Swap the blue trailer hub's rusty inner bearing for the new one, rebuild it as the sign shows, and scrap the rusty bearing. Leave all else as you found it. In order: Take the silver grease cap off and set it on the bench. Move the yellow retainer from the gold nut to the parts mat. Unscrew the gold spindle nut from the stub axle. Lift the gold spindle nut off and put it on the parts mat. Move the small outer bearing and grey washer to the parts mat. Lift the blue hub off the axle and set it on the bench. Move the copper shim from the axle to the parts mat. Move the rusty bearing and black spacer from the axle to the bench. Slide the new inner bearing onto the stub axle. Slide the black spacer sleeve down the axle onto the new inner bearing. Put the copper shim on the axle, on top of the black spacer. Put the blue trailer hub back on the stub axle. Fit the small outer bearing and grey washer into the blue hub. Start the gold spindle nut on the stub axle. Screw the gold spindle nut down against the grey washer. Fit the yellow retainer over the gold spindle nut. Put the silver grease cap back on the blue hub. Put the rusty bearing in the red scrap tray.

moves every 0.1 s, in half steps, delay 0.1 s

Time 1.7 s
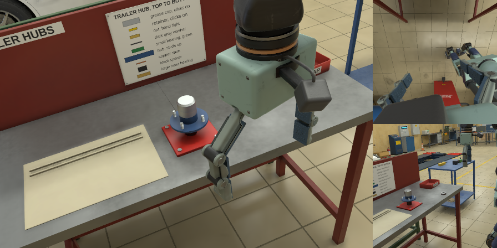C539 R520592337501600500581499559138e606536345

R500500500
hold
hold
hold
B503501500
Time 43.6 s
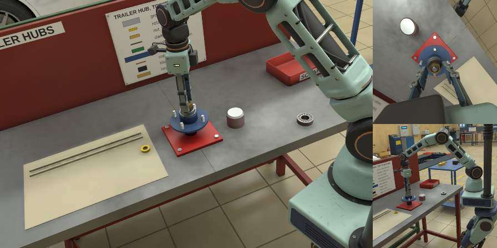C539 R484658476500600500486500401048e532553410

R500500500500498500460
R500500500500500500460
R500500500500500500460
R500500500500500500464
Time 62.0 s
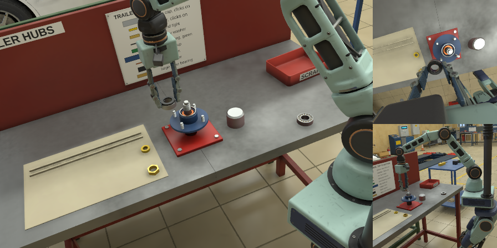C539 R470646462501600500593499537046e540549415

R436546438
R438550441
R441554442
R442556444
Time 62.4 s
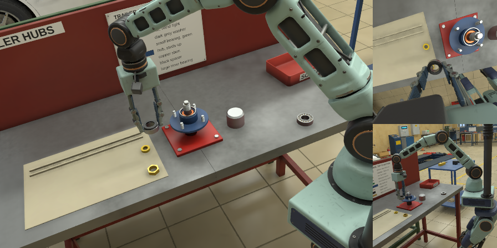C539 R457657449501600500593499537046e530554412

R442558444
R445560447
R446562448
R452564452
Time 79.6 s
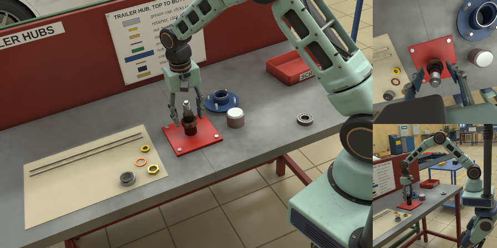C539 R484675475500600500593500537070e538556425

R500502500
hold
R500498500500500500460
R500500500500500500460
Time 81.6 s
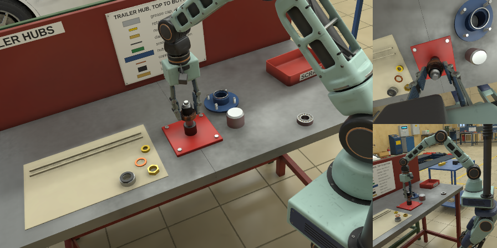C539 R484665476500600500593500537051e540554423

R501422497
R500450500
R500478500
R502500499
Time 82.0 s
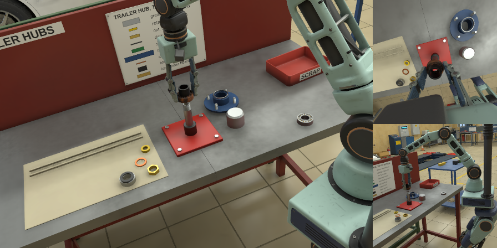C539 R484650476500600500593500537051e544549419

hold
R500502500
R503500501
R515496504
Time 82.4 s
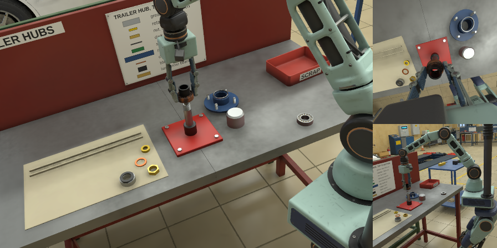C539 R484650476500600500593500537051e544549419

R534492510
R560490518
R580488523
R590490525
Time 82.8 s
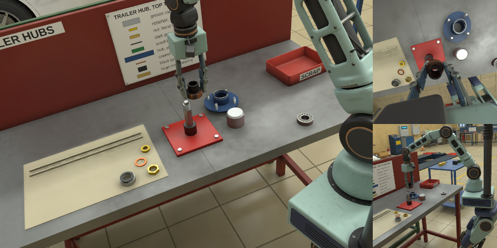C539 R493649478500600500593500537051e548547419

R591494527
R588500526
R590506525
R590512525
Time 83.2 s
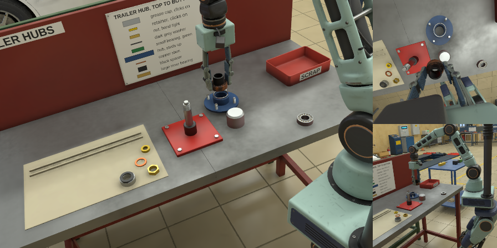C539 R513649484500600500593500537051e557543417

R588520526
R583530524
R580538523
R575550521
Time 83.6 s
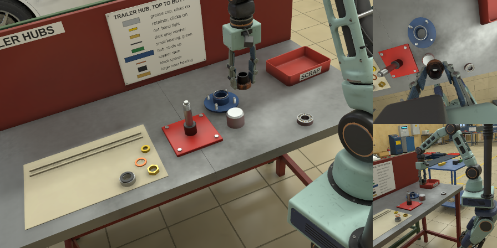C539 R532654489499600500593501537051e563542418

R567562519
R554572516
R541578511
R529584508502500499500
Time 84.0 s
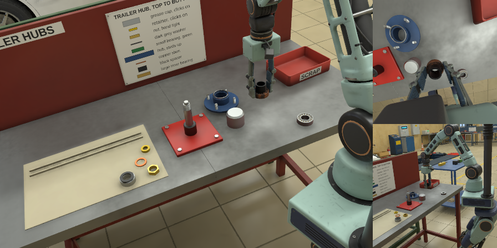C539 R545668493500600499593501537051e565544425

R516586506
R508572503
R503552501
R500528500
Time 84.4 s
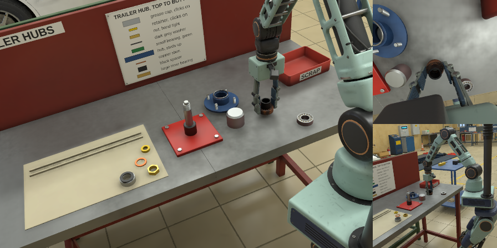C539 R549686494500600500593500537051e563551435

R500512500
R500504500
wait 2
R500504500500500500519
R500502500
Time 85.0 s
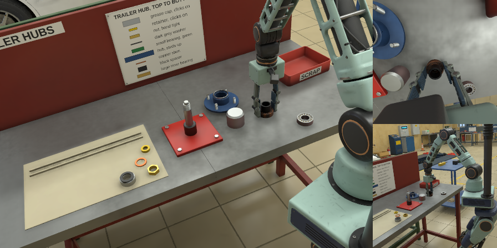C539 R549688494500600500593500537051e563552437

hold
hold
hold
hold
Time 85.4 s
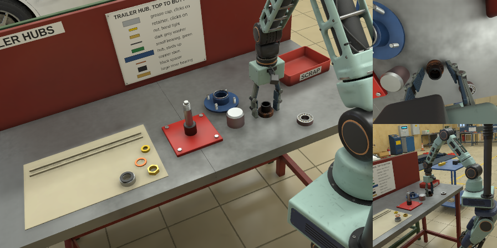C539 R549688494500600500593500537070e563552437

R500484500
R499466498
R502440499
R507424497500500500503
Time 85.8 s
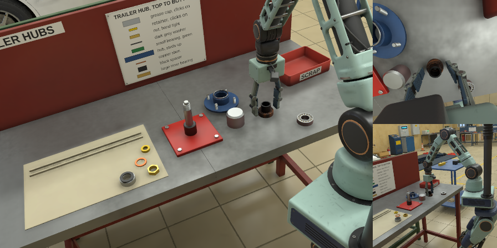C539 R549685494500600500593500537070e563551435

R527434487500500500503
R551462473
R575492462
R589516455
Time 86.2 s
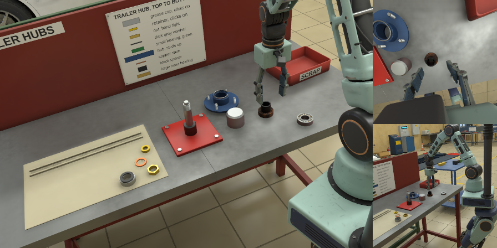C539 R554672491500600501593500537073e568544425

R589530455499500498500
R580536459
R560530469
R538518482
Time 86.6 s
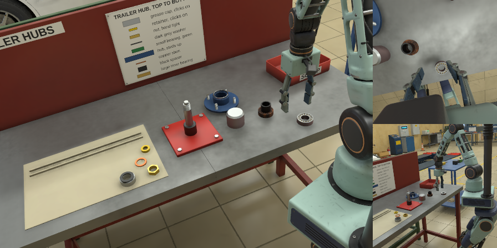C539 R573677481500600500593500537073e575541422

R518508491
hold
hold
hold
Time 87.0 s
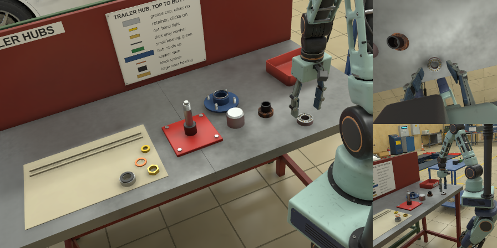C539 R578680478500600500593500537073e577541423

R503512496
R505526493
R505536496
R502538499
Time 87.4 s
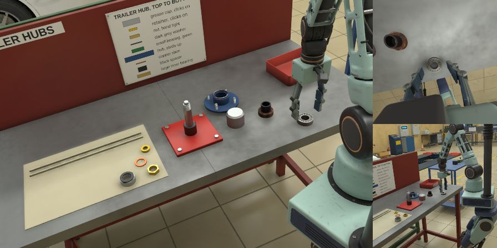C539 R578682477500600500593500537073e577542424

R500526500
R500512500
hold
hold
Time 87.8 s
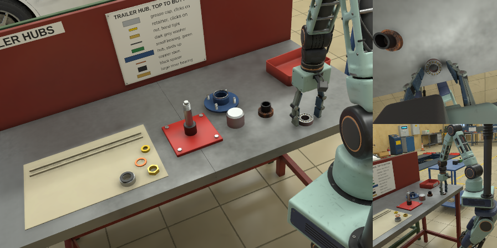C539 R579688477500600500593500537073e576545429

R498500501500500500460
R500500500500500500460
R500500500500500500460
R500498500500500500460
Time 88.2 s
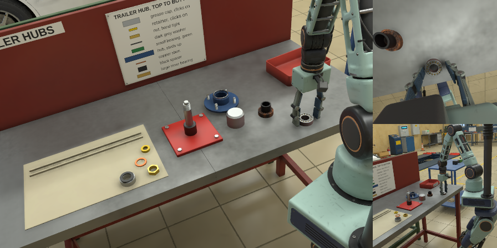C539 R579688477500600500593500537061e576545429

R500498500500500500460
R500500500500500500490
R500500500500500500490
R500500500500500500490
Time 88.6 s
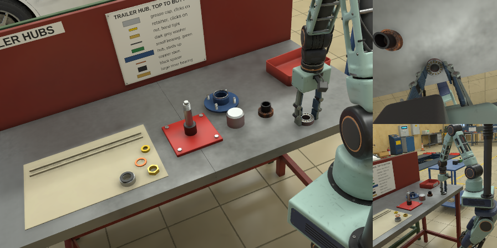C539 R578688477500600500593500537051e576545429

hold
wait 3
R500484500
R496468500
R477450498
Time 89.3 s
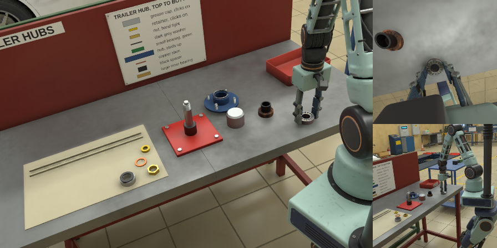C539 R578686477500600500593500537051e576544428

R453436499
R430434498
R414438497
R407444496
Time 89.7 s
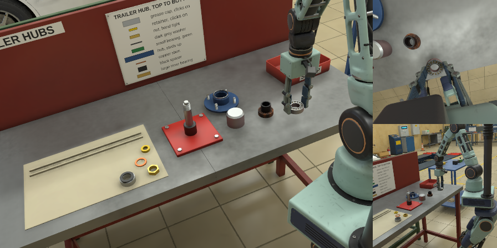C539 R567673477501600500593499537051e574539418

R405450497
R403454496
R400456495
R400458495
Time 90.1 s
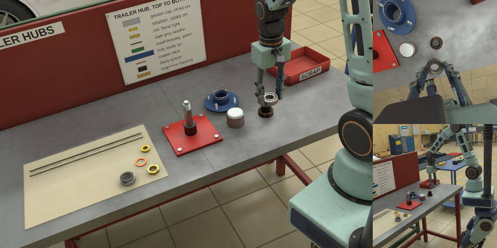C539 R546662476501600500593499537051e570538412

R400460495
R400464495
R398466496
R398470496499500503500
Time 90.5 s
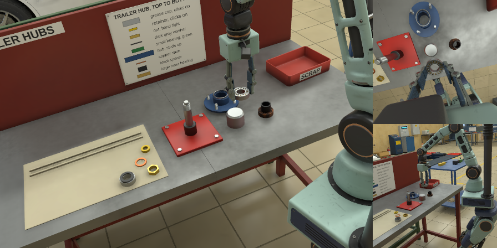C539 R524654476501600500593499537051e565539411

R395470495
R395474495
R396480497
R399492498
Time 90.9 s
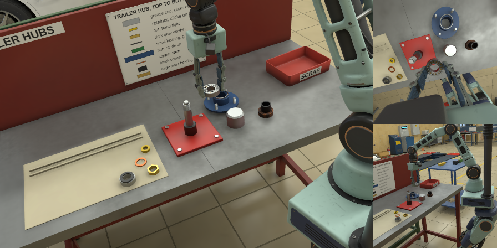C539 R502648475501600500593499537051e556542414

R407502496
R439514498
R470520499
R491514500
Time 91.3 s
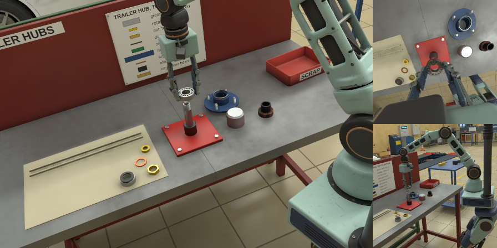C539 R485649474501600500593499537051e546548419

hold
hold
hold
R501510502
R501522502
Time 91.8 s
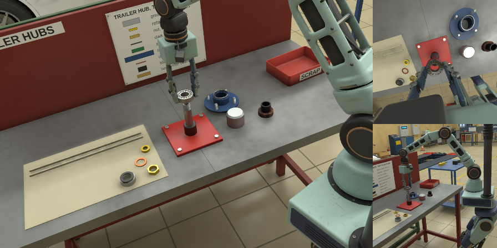C539 R484650474500600500593500537051e545548419

R501532502
R501534502
R502532499
R502524499
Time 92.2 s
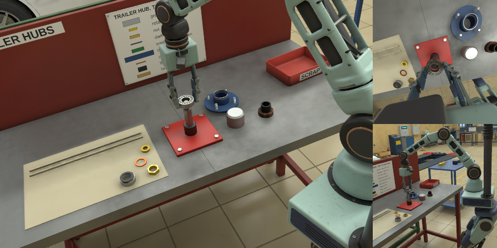C539 R484657475500600500593500537051e544550421

R502518499
hold
hold
hold
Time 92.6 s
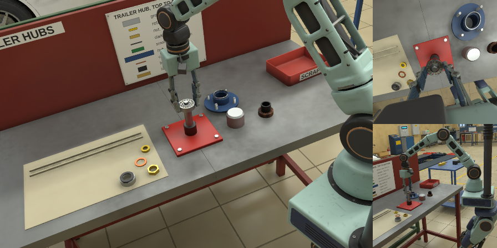C539 R484659475500600500593500537051e543551422

R502516499
R502530499
R500552500
R500566500
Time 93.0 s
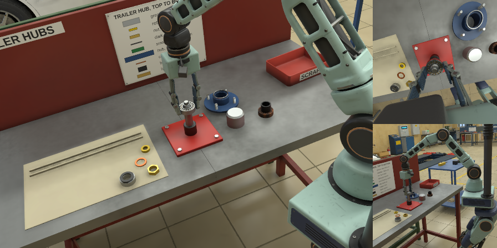C539 R484663475500600500593500537051e542551422

R502566499
R502556499
R502540499
R500526500
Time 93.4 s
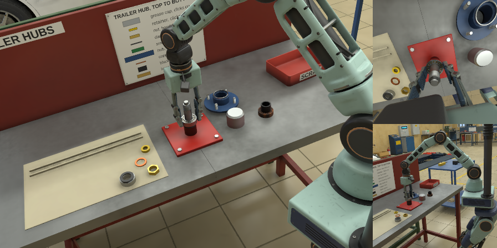C539 R484675475500600500593500537051e539555425

hold
hold
R502508499
R502502499
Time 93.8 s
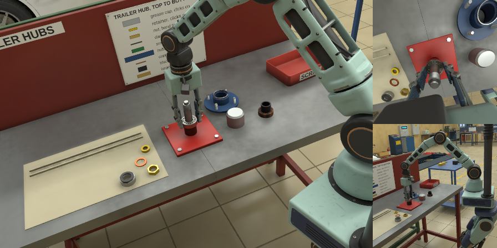C539 R484676475500600500593500537051e538556426

hold
hold
R500502500500500500521
hold
hold
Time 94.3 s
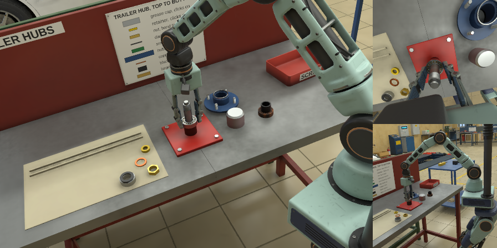C539 R484676475500600500593500537051e538556426

R500500500
hold
hold
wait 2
R500484500
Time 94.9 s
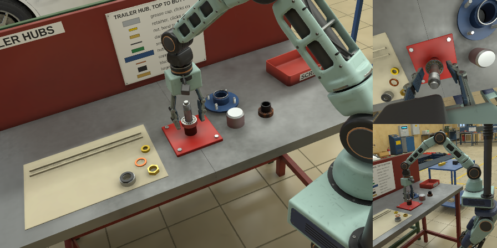C539 R485676475500600500593500537072e538556426

R500464500
R500432500
R500408500500500500480
R502396499
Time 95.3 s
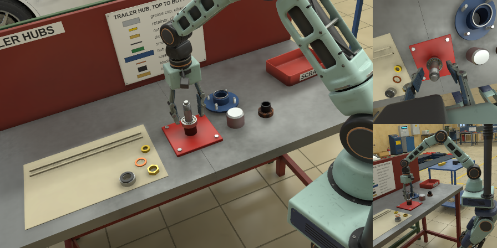C539 R484668475500600501593500537072e541553423

R510398502
R534422510
R562454519
R586492527
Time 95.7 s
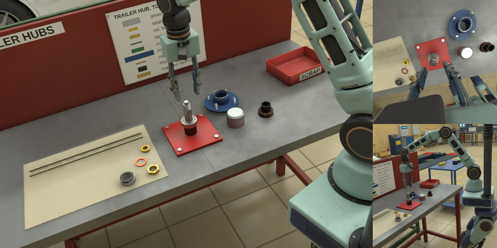C539 R488647476500600501593500537052e548547418

R600516532
R602534531
R599542530
R597548531
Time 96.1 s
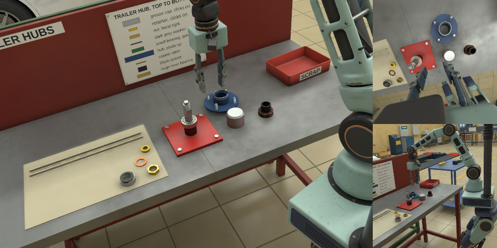C539 R508649482499600500593500537052e557543417

R597552531
R596554529
R596556529
R589556528
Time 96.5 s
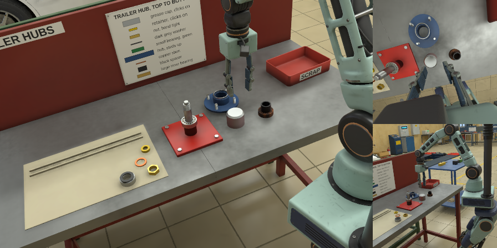C539 R529660488499600500593501537052e562543421

R581554525
R561540520
R538526510
R518512505
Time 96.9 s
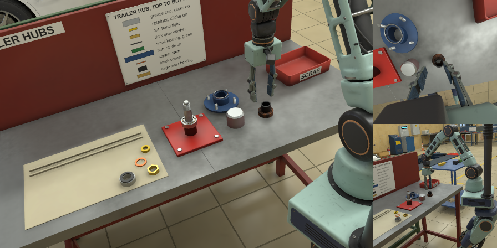C539 R546671493499600500593501537052e566546428

hold
hold
hold
R504514500
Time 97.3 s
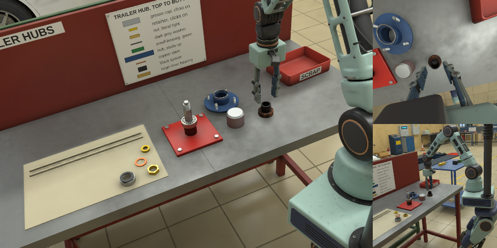C539 R549673494499600500593501537052e566546429

R511530499
R509544500
R503546501
R500532500
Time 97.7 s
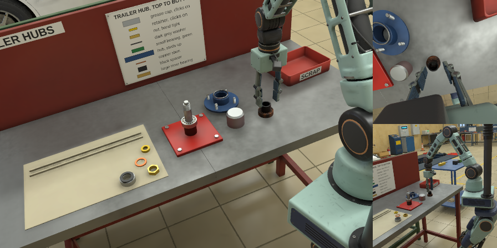C539 R550679494500600500593500537052e566548432

R500512500502500499500
R500502500
hold
hold
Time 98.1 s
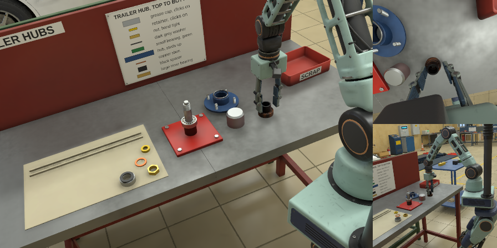C539 R550683494500600501593500537052e565550434

R500500500500500500460
R500500500500500500460
R500500500500500500460
R500500500500500500460
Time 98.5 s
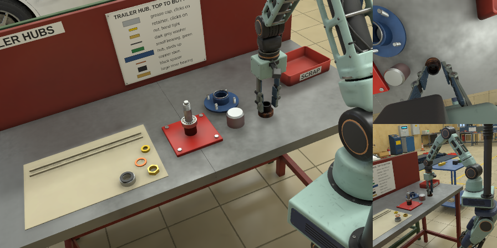C539 R550683494500600501593500537037e565550434

R500500500500500500466
hold
hold
hold
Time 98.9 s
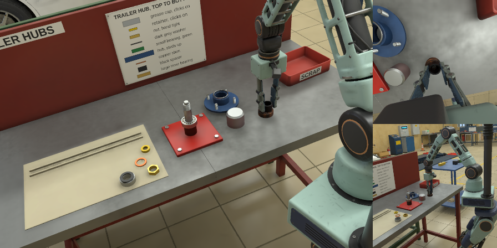C539 R550683494500600501593500537033e565550434

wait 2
R500486500
R497468499
R479446494
R460430486
